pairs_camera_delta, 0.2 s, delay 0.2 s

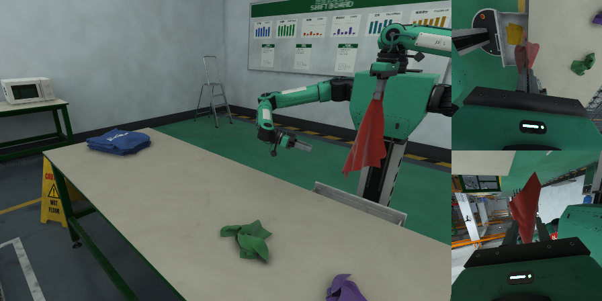R 374 -11 1161, 89 35 -29, 39 -24 89, 38. L 568 -202 962, -1 92 40, -80 23 -56, 2. Base. Camera 1459, 0 -93 -37

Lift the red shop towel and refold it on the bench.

R: position x=+16 y=+34 z=-5 rotation rx=+2.2 ry=+10.3 rz=-6.5 grip=+2 | L: position x=+0 y=-1 z=+0 rotation rx=-1.5 ry=-1.4 rz=-1.7 grip=+2 | base forward=+0 left=+0 turn_left=+0.0
